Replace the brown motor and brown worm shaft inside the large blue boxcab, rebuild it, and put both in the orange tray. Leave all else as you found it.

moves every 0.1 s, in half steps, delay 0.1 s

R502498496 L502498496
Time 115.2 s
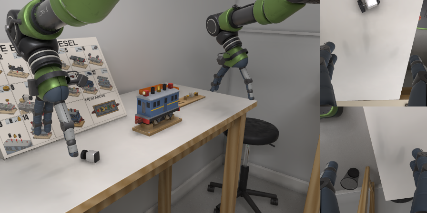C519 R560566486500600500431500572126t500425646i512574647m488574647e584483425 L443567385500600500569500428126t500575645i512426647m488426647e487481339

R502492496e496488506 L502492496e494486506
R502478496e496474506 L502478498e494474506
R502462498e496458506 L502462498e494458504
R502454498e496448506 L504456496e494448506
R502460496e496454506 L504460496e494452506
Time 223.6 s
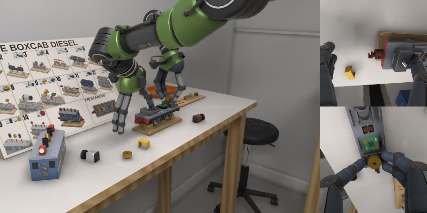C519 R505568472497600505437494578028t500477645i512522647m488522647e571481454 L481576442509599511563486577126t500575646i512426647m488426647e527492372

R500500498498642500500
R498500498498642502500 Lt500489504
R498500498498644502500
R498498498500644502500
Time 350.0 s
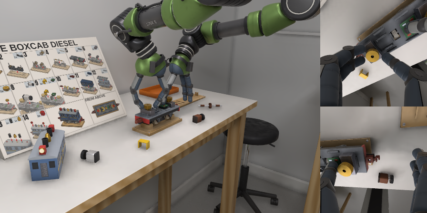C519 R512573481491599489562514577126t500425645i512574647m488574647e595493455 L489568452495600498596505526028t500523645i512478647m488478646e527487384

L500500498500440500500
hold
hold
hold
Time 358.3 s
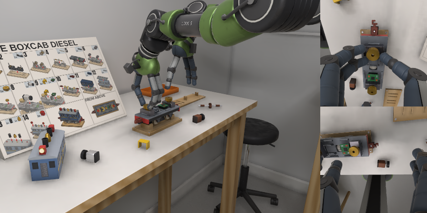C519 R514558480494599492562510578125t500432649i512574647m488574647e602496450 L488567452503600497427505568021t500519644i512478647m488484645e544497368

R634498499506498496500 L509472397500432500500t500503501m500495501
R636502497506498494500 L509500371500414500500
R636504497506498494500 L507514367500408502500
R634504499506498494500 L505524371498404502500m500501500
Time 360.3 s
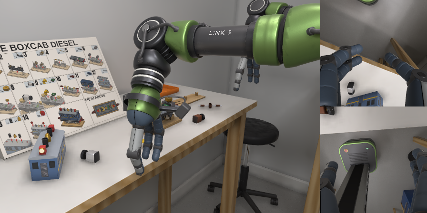C519 R569557480500600500561500579126t500425645i512574647m488574647e632500425 L491572373501600503467503406039t500528646i512473647m488472647e567500341

B507500500
B518499499
B531498499
B541498499
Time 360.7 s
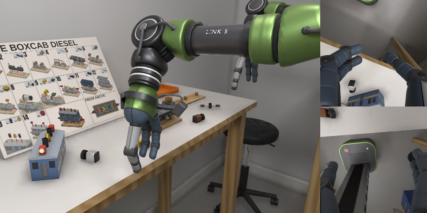C519 R567556482500600500561500579126t500425645i512574647m488574647e629500427 L488572375501600503467503406039t500528646i512473647m488472647e564500343

B549497499
B554497498
B554497498
B551497498
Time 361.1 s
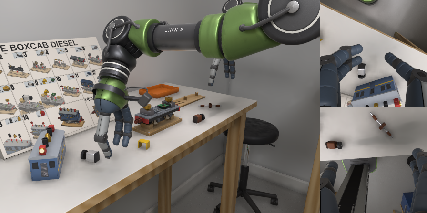C519 R550557498501600500561500579126t500425645i512574647m488574647e614500441 L471573391501600503466503406039t500528646i512473647m488472647e549500356

B545497499
B536498499
B524499499
B512500499
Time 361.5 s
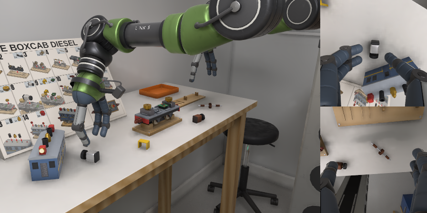C519 R536557510501600500562500579126t500425645i512574647m488574647e600500453 L457573403501600503466503406039t500528646i512473647m488472647e534500369

hold
hold
hold
hold
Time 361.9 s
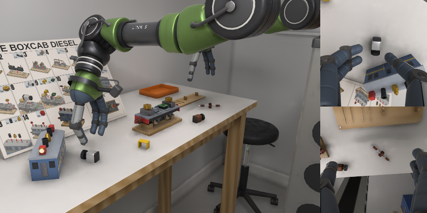C519 R536557510500600500562500579126t500425645i512574647m488574647e598500454 L456572404501600503466503406039t500528646i512473647m488472647e532500371

hold
hold
hold
hold
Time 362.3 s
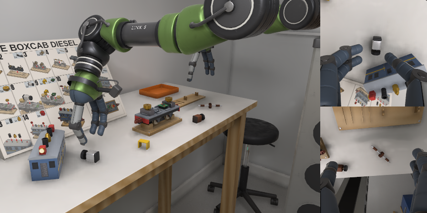C519 R535557511501600500562500579126t500425645i512574647m488574647e597500455 L456573404501600503466503406039t500528646i512473647m488472647e531500371

hold
hold
hold
L500522498t500499500i500501500m500502500
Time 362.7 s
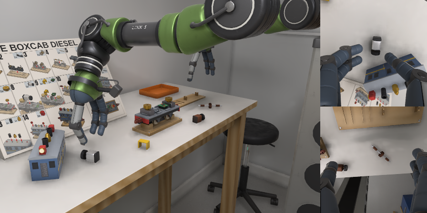C519 R535557510500600500562500579126t500425645i512574647m488574647e597500455 L456572404501600503466503406039t500528646i512473647m488472647e531500371

L500544496500498500500t500497499i500503499m500503499
L500552494t500499500i500501500m500502500
L500546494
L500534494
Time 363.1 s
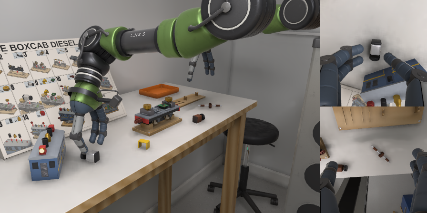C519 R535557510500600500562500579126t500425645i512574647m488574647e597500455 L456579404501600503467503406035t500527645i512474647m488474646e530500372

L502524496
hold
L502504498
hold
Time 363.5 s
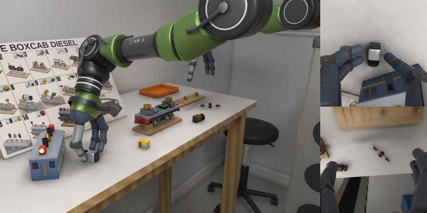C519 R535557510500600500562500579126t500425645i512574647m488574647e597500455 L456584403501600503467503406036t500527646i512474647m488474647e529500373

hold
Lt500495500i500506500m500505500
hold
Lt500495500m500505500
Lt500495500i500506500m500505500
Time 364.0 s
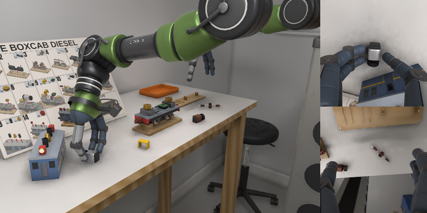C519 R535557510500600500562500579126t500425645i512574647m488574647e597500455 L456584403501600503467503406028t500524646i512478647m488478647e529500373

Lt500495500i500506500m500505500
Lt500495500i500506500m500505500
Lt500495500i500506500m500505500
Lt500497500i500506500m500505500
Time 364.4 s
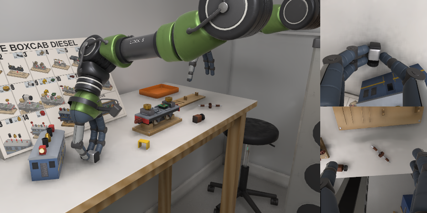C519 R535557510500600500562500579126t500425645i512574647m488574647e597500455 L456584403501600503467503406019t500519646i512483647m488483647e529500373

Lt500499500i500502500m500501500
Lt500488495i500510496m500509497
Lt500476488i500518491m500517492
Lt500469482i500525487m500524488
L502496498
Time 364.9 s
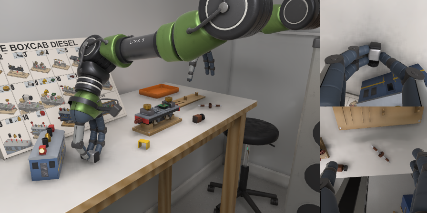C519 R535557510500600500562500579126t500425645i512574647m488574647e597500455 L456584403501600503467503406015t500517646i512485647m488485647e529500373

L502492500t500472485
L502482500i500526487
L502472500
L502460498
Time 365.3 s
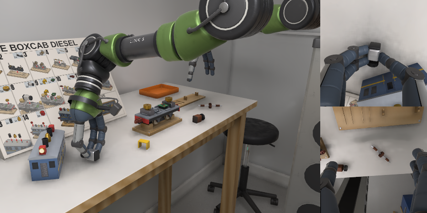C519 R535557510500600500562500579126t500425645i512574647m488574647e597500455 L456583403501600503467503406013t500515644i512485647m488485646e530500373

L500450498
L502454498
hold
hold
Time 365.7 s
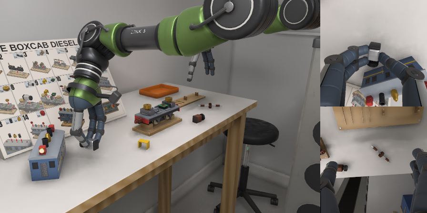C519 R535557510500600500562500579126t500425645i512574647m488574647e597500455 L455576403501600503467503406013t500515644i512485647m488485646e531500372

hold
hold
L511474517502512500500
L524446536502526500500
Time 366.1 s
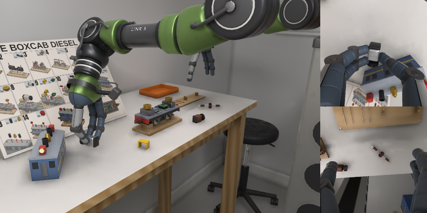C519 R535557510500600500562500579126t500425645i512574647m488574647e597500455 L456574403501600503466503406013t500515644i512485647m488485646e532500371

L540414557502544500500
L551398571504558500500
L555388578504568498500
L555386580506574498500
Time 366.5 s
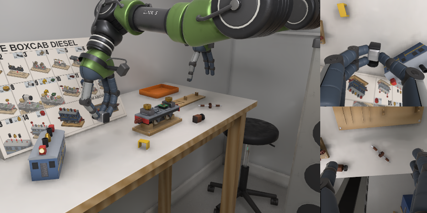C519 R535557510500600500562500579126t500425645i512574647m488574647e597500455 L463559413502600504442504419013t500515644i512485647m488485646e534499367

L555386580504580496500
L556386582504582496500
L556388584504584496500
L556400584504584496500
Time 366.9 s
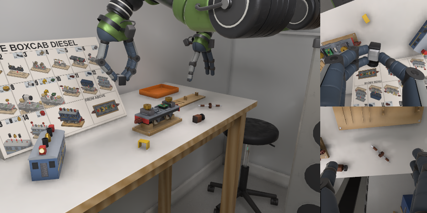C519 R535557510500600500562500579126t500425645i512574647m488574647e597500455 L471541426505600504413507450013t500515644i512485647m488485646e532499363

L558458586504584496500t500473486m500524488
L556526584504584494500
L553586579502582494500
L547616569502578494500
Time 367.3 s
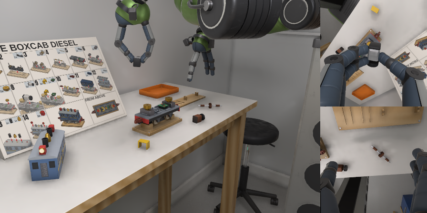C519 R535557511500600500562500579126t500425645i512574647m488574647e597500455 L483533443510599500401510507013t500515644i512485647m488485646e528499366

L542628563504572496500
L540626559504566496500
L535606550504552496500
L527582538502536496500
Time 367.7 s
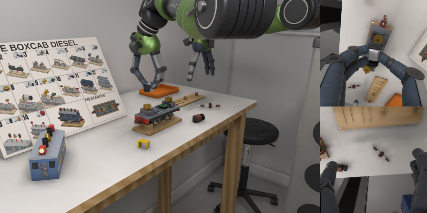C519 R535557510500600500562500579126t500425645i512574647m488574647e597500455 L490555455512599495414513549013t500515644i512485647m488485646e526500366

L515548521502520498500
L507522508
hold
Lt500474487i500527486m500525488
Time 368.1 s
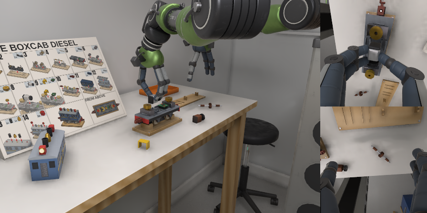C519 R535557511500600500562500579126t500425645i512574647m488574647e597500455 L493563459512599494421513559013t500515644i512485647m488485646e525500369

hold
L502502498
L502510498
L502518496500502500500
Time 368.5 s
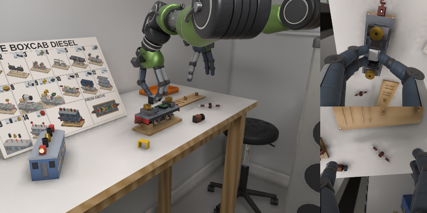C519 R535557510500600500562500579126t500425645i512574647m488574647e597500455 L493564459513599495421513559013t500515644i512485647m488485646e525500369

L502522496
L502518496500502500500
L502514496
L502510498
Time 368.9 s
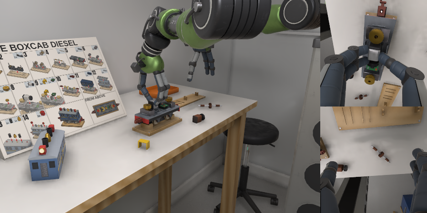C519 R535557510500600500562500579126t500425645i512574647m488574647e597500455 L493567458513599494421514560013t500515644i512485647m488485646e525500369

L502510498
L502510500
L502508498
L502508498
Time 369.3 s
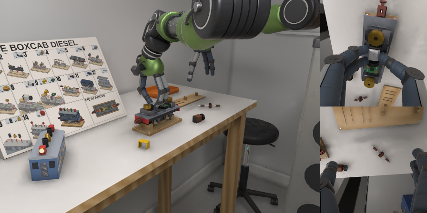C519 R535557510500600500562500579126t500425645i512574647m488574647e597500455 L493569458513599494421514560013t500515644i512485647m488485646e525500369

L502506498
hold
L500504498
hold
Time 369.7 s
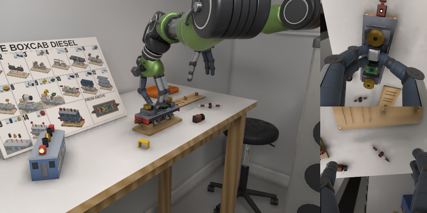C519 R535557510500600500562500579126t500425645i512574647m488574647e597500455 L493570458513599494421513560013t500515644i512485647m488485646e525500369

hold
L502502496t500480491i500521490m500519491
R498500494 Lt500493498i500508498m500507498
R484502477 L500500496t500501500i500499500m500499500
R467506452 Lt500502500i500498500m500498500
R445510425 L502498496t500503500i500497500m500497500
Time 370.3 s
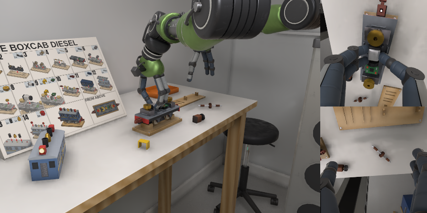C519 R535557509500600500562500579126t500425645i512574647m488574647e598500455 L493570458513599494421513560015t500516645i512484647m488484647e525500369

R430512406500502500500 L502490496t500504500i500496500m500496500
R423514395 L502462498500498502500t500513500i500488499m500488499
R421516391500502502500 L500436494500494502500t500513501m500489500
R421516391 L496430468500482504500t500508501i500492500m500492500
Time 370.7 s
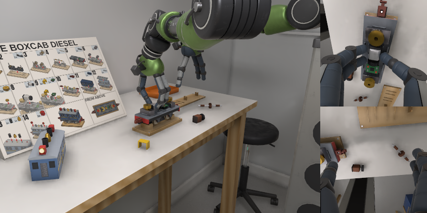C519 R525559497501600500562499578126t500425645i512574647m488574647e601499456 L493569458513599494421513560022t500520645i512481647m488481647e525500369

R423516395498502504500 L492444436498470504500i500497500
R432514406 L488490405498460506500
R445510424498502502500 L487534389498454506500
R465506452 L484566379498454506500
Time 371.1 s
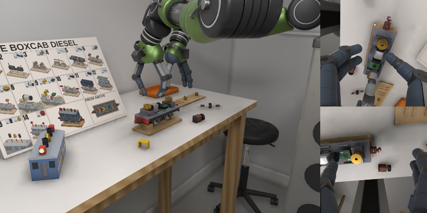C519 R510562479501600501563499578126t500425645i512574647m488574647e600500461 L492558452511599496414512550041t500530646i512472647m488472647e528499361

L484574381498456506500
R498500494 L487570397498464506500
L493562420498472506500
L497540454498484504500
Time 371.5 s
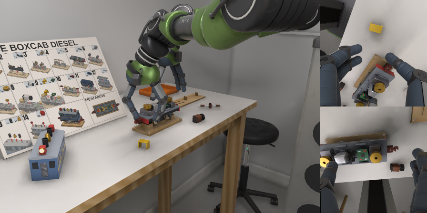C519 R504563471500600500563500577126t500425645i512574647m488574647e598500462 L488571428508600498403508521041t500530646i512472647m488472647e535495349

L499520480
hold
hold
hold
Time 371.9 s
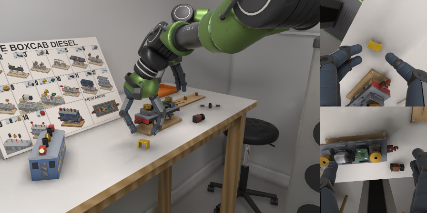C519 R504563471500600500563500577126t500425645i512574647m488574647e598500462 L487576423507600498401507514041t500530646i512472647m488472647e537494347

hold
hold
R502500500
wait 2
R504508506 L500522500498496500500
R507516510 L500544500498492500500
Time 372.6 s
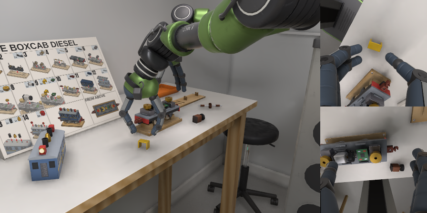C519 R504563471500600500563500577126t500425645i512574647m488574647e598500462 L487576423507600498401507514041t500530646i512472647m488472647e537494347

R507520510 L500550502498492500500
R504516506 L500536502500494500500
R504516502 L502520500
R504516500
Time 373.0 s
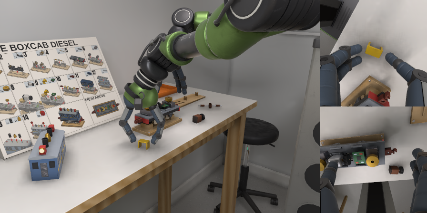C519 R505566473500600500563500577126t500425645i512574647m488574647e598500462 L487583423507600497401507510041t500530646i512472647m488472647e535495350

R506520502
R508524501502500500500
R508530501
R510534503t500503502
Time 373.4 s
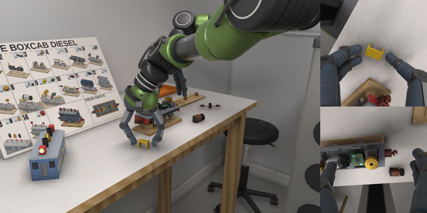C519 R505568473498600499563502577126t500422644i512574647m488574647e598500462 L487584423507600497401507510041t500530646i512472647m488472647e535495350

R510538503t500505503
R510542503
Rt500510505
R506532498t500513506 L496500500
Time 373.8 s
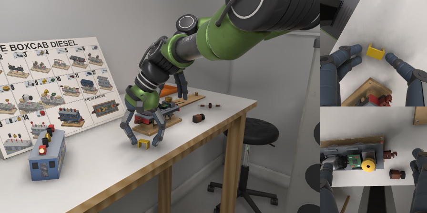C519 R506570474494600496563507577126t500417642i512574647m488574647e599500461 L488584423507600497401507510041t500530646i512472647m488472647e535495350

R502518494t500516507
R497502490t500517508
R495488490t500518508
R493476490t500517507
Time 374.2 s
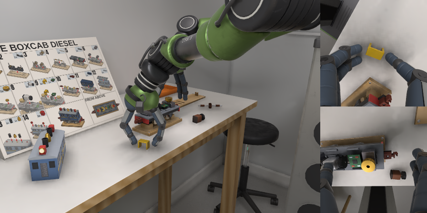C519 R506570474494600495563508577126t500419643i512574647m488574647e600500461 L488584423507600497401507510041t500530646i512472647m488472647e535496350

R493470490t500515505
R495466488
R497474490t500503501
Rt500492497
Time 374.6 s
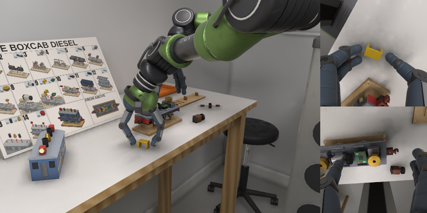C519 R504565472499600499564502577121t500436650i512574647m488574647e599500462 L487584423507600497401507510041t500530646i512472647m488472647e535496350

Rt500489496
Rt500490496
hold
Lt500490500i500509500
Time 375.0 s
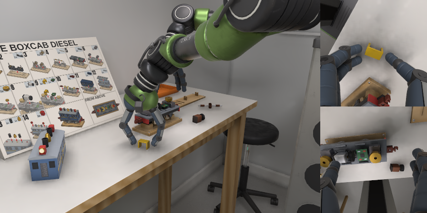C519 R504563471500600500563500577126t500427646i512574647m488574647e599500462 L487584423507600497401507510041t500530646i512472647m488472647e535495350

Lt500489500i500512501
Li500512501
Li500511500
Lt500497499i500513498
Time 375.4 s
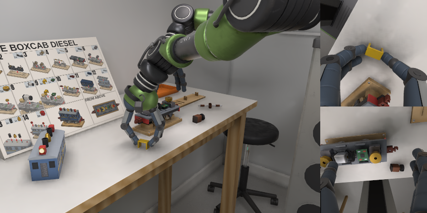C519 R504563471500600500563500577126t500425645i512574647m488574647e599500462 L487584423507600497401507510028t500521646i512480648m488472647e535495350

Lt500495499i500516497
Lt500493498i500515496
Lt500490497
Lt500487496
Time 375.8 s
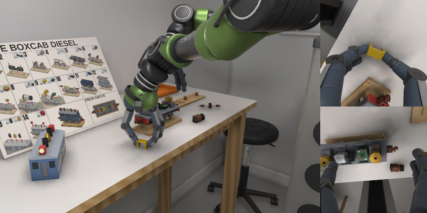C519 R504563471500600500563500577126t500425645i512574647m488574647e599500462 L487584423507600497401507510027t500522646i512484649m488472647e535495350

Lt500484495
hold
hold
hold
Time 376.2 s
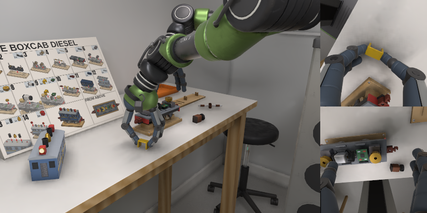C519 R504563471500600500563500577126t500425645i512574647m488574647e599500462 L487584423507600497401507510025t500519646i512481649m488472647e535495350

L502496500
L502490500
L502480500
L502470500
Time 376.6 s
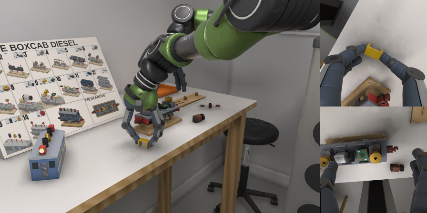C519 R504563471500600500563500577126t500425645i512574647m488574647e599500462 L487583423507600497401507509025t500518645i512480650m488472647e535495350

L502462498
L502458498
L502470498
L500484500
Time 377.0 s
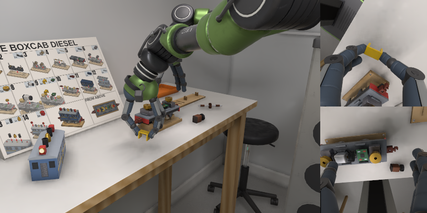C519 R504563471500600500563500577126t500425645i512574647m488574647e599500462 L487577423507600497401507510025t500518645i512480650m488472647e536495348

hold
hold
hold
R515496517 L506476528498504500500
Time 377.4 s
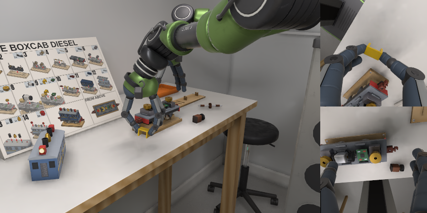C519 R504563471500600500563500577126t500425645i512574647m488574647e599500462 L487576423507600497401507510025t500518645i512480650m488472647e536495348

R531490538 L510452557498510498500
R550484563 L514428595496518496500
R559480576 L518422617496524494500
R559482574500500498500 L521428635493528492500
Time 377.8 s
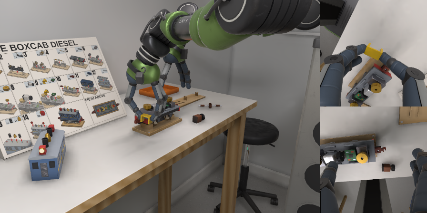C519 R510562478499600500563500577126t500425645i512574647m488574647e601500461 L489567434508600495402508516025t500518645i512480650m488472647e532496352

R550486561 L521448635493528492500
R530490536 L517488611494522494500
R515496515 L513522577496516496500
L507530538
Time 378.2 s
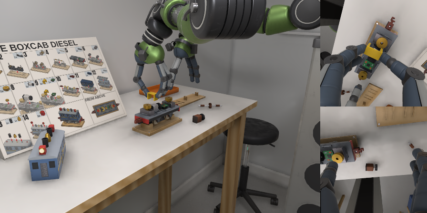C519 R518559488500600500564500577126t500425645i512574647m488574647e603499457 L492560454510599490405513530025t500518645i512480650m488472647e524500371

hold
L502504500
hold
hold
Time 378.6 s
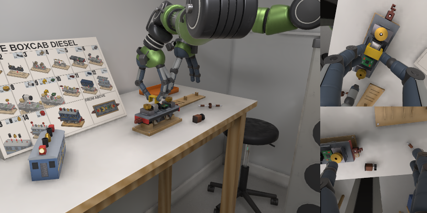C519 R518559488500600500563500577126t500425645i512574647m488574647e603499457 L493563459510599489407514533025t500518645i512480650m488472647e523500376

L500510498
L500520496502502498500
L500522496
L502518496
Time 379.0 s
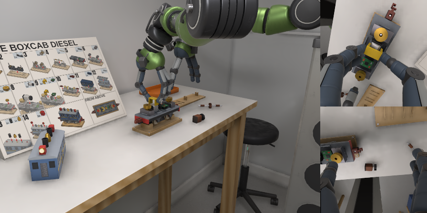C519 R518559489500600500563500577126t500425645i512574647m488574647e603499457 L493566459511599489407514534025t500518645i512480650m488472647e523500376

L502514498500500500500
R502498498 L502510498
L502510500
L502508498
